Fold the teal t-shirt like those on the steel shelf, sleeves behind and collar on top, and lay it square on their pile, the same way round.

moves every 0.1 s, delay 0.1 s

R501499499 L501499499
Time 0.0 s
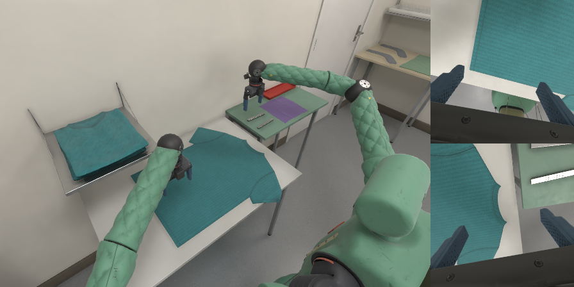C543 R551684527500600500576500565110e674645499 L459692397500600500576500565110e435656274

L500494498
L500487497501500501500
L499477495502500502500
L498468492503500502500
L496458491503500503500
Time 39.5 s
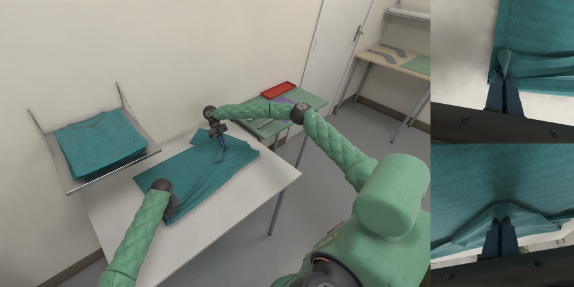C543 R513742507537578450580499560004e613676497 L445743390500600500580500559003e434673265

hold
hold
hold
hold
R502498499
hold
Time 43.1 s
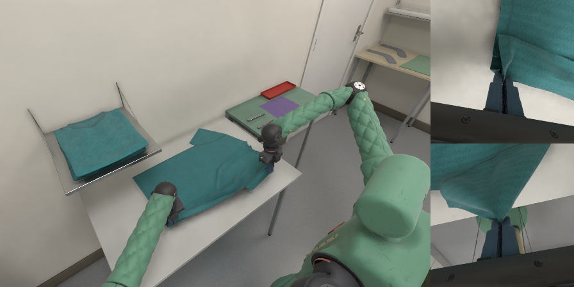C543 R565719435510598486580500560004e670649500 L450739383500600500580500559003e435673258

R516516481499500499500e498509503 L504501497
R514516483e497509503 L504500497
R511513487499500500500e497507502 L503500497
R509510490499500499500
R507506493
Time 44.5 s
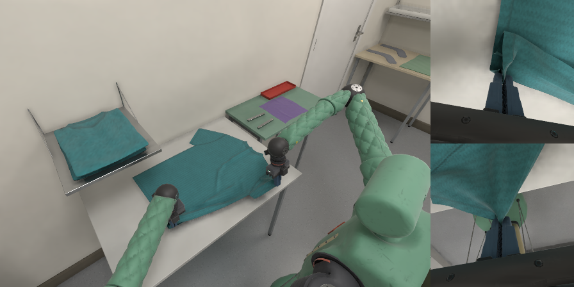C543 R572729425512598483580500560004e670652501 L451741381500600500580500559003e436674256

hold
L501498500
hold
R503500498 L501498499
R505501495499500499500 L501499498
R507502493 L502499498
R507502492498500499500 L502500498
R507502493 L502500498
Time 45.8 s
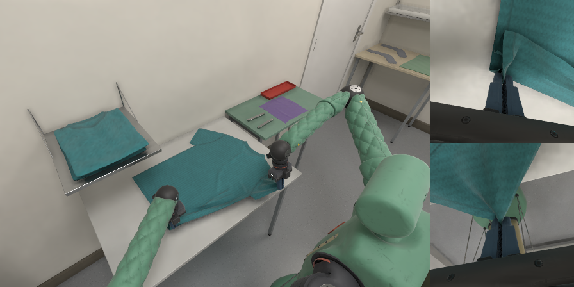C543 R576730421515597481580500560004e670654501 L452741380500600500580500559003e436674255

hold
R498495504499500500500 L500498500
R494491508498500499500e499498500 L500498501
R491487513 L499497502
R488484517499500499500 L499497502
R485483520 L499497502
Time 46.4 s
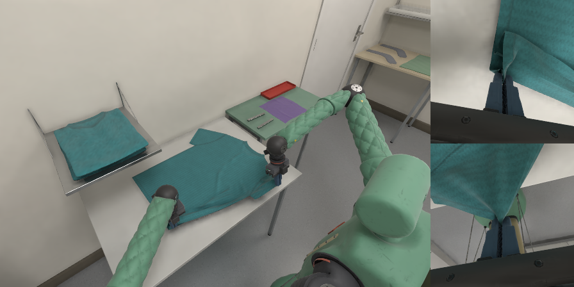C543 R572726425516596479580500560004e670653501 L451741380500600500580500559003e436674255

R483482523498500499500e496497500 L499496502
R483482524e494496499 L498496503
R483482525499500499500e493498500 L498497503
R482482525498500499500e490499500 L498498503
R480482526497500498500e488499501 L498498503
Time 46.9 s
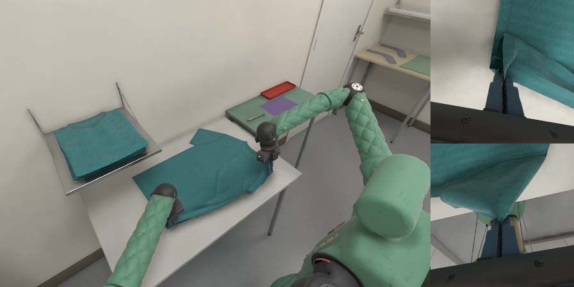C543 R563717438518595476580500560004e669651501 L450740382500600500580500559003e436674257

R479481528496500497500e484500501 L498498503
R479482529496500497500e483501501 L498498504
R480486529497500498500e483502501 L498498504
R482491526497500498500e481503501 L498497503
R484496523497500497500e479504501 L498498503
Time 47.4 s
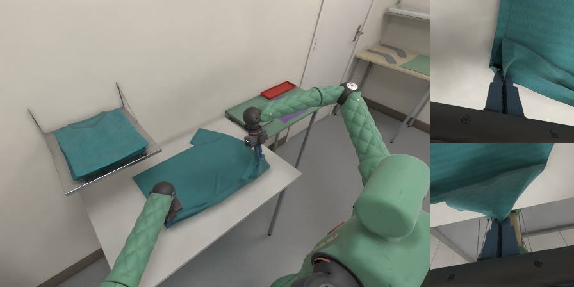C543 R551709453522593469580501560004e663650501 L448740384500600500580500559003e435673258

R486502520497500497500e481508502 L498499503
R487507520497500498500e481510502 L498500503
R487510519497500498500e481510502 L498500503
R489511517497500498500 L499500503
R491512514497499498500 L499500503
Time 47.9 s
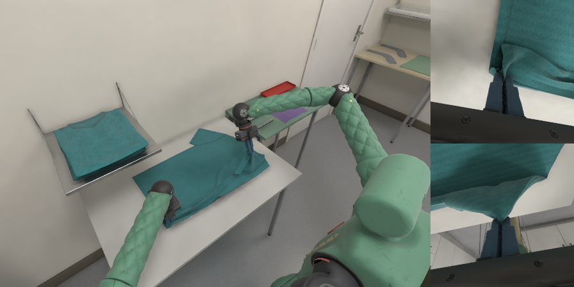C543 R544712464527589463580501559004e655652502 L446740385500600500580500559003e435673260

R493511511497500498500 L499500502
R496508507498500498500 L500500501
R499503503499500499500
hold
R501499500
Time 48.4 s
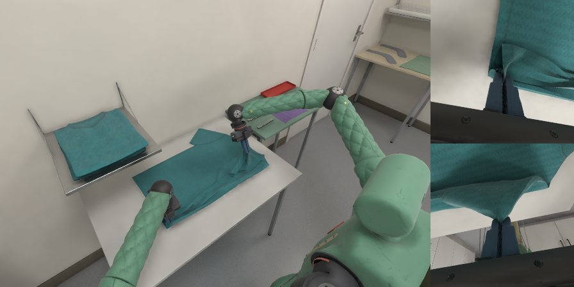C543 R540717469530586459580500560004e650657502 L446741386500600500580500559003e435673261

L501498500
hold
hold
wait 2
R498500504498500499500 L501498500
R493503510497500498500 L500499501
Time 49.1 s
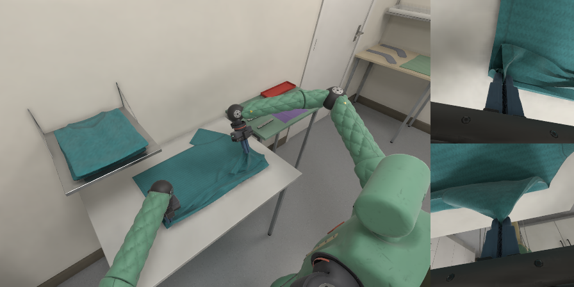C543 R540717469530586459580500560004e650657502 L446741386500600500580500559003e435673261

R489506515497500497500e477507499 L499499503
R487508518497500497500 L498499503
R488508518497500497500 L498499502e498498509
R489510517497500497500 L499499502e498498509
R490512515497500498500 L500499502e498500509
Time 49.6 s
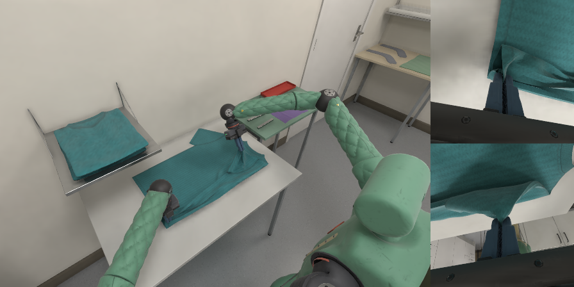C543 R534721478535582454580500560004e642660502 L444742388500600500580500559003e434673262

R491514513497500498500 L500500501e499500508
R491516513497500498500 L499499502e498501508
R491519514498500498500 L499499502e498501509
R491519513498500499500 L500500502e498499509
R493522511498500499500 Le498503508
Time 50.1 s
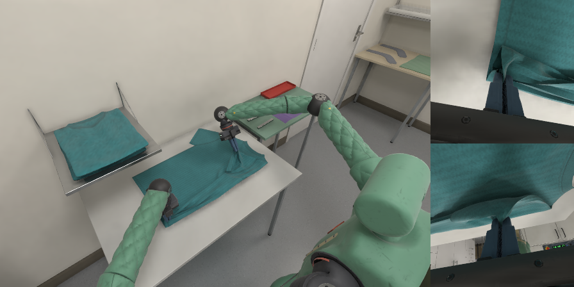C543 R528730485538578449580500560004e633666502 L443742389500600500580500559003e434672263

R494518510498500498500 L500498501
R494517509498500498500 L500499501
R496514507498500498500
R498509504498500499500 L501499501
R500504501
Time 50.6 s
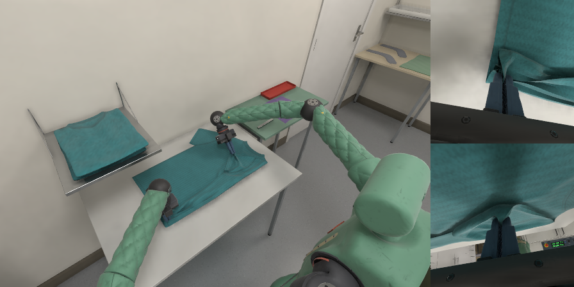C543 R524740490540574446580500559004e626673501 L443743389500600500580500559003e434673264

R501500500
R501498500500500500500
hold
L501499500
hold
hold
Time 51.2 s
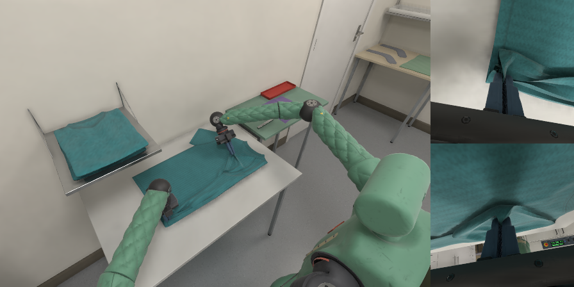C543 R524741490541573445580500559004e625674501 L443743389500600500580500559003e434673264

hold
R501499500500500500510 L501498500500500500510
R501499500500500500507 L501498500500500500505
hold
hold
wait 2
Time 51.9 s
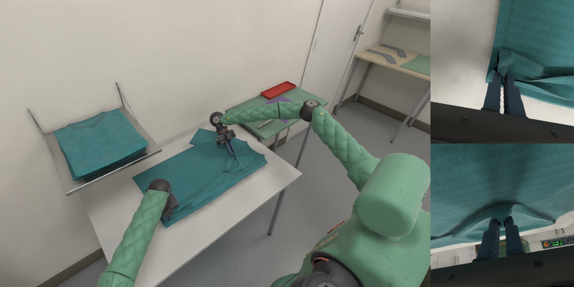C543 R524741490541573445580500559011e625674501 L443743390500600500580500559007e434673264

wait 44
R501499500500500500510 L502499499500500501508
hold
hold
L501498500
R501498500500500500510 L501498500500500500508
hold
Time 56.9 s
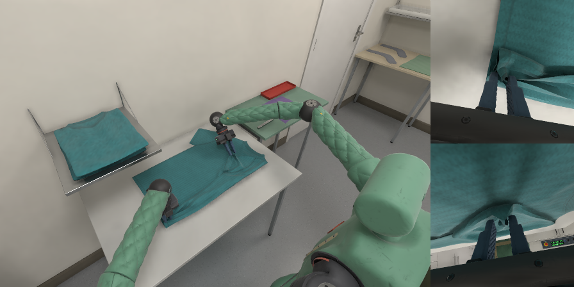C543 R524741491541573445580500559029e625674501 L443743389499600500580500559022e434673264

hold
hold
R502499501
hold
R501499500
hold
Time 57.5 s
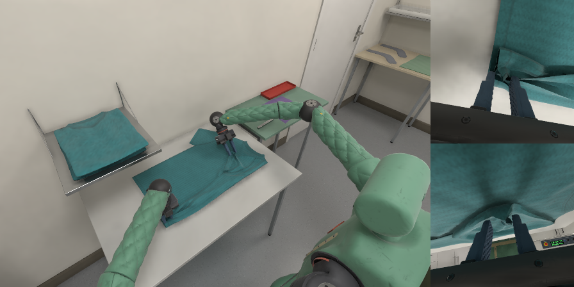C543 R524741491541573445580500559031e625674501 L443743389500600500580500559023e434673264

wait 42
R501499500500500500510 L501498500500500500507
hold
hold
hold
hold
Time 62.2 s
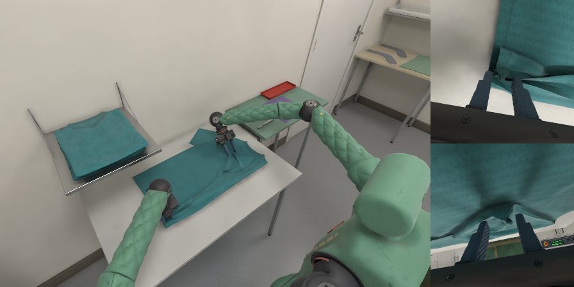C543 R524741491541573445580499559041e625674501 L443743389500600500580500559030e434673264

hold
R500496502502500502500 L502497500501500501504
R498493505505500505503 L502494502503501502500
R495488508507500506505 L503490504504502503503
R493483511508499506500 L504487505505502503500
R491480513508499506500e492488496 L504485506505502504504
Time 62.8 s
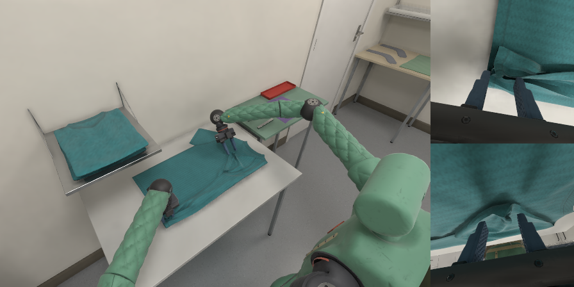C543 R523738493537578450581500559046e626672501 L443741390497600503581500558037e434673263

R489477514509500507500e492485496 L504483507505503504500e500496504
R490479513509500507505e494487496 L504484507505503503503
R493483512508500507500 L504486506505502503500
R496489508506500505500 L503491503504501503500
hold
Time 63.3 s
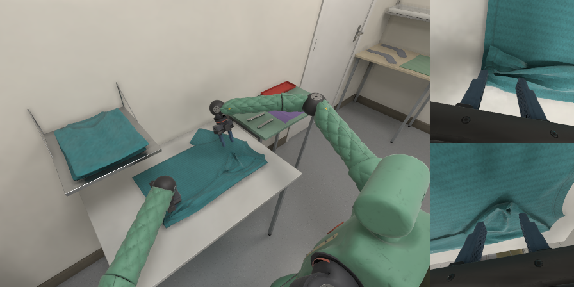C543 R517729500527589463580500560051e627663500 L445734394492599513584500555044e435671261

R500498500501500501500 L501498500
hold
hold
hold
Le498509506
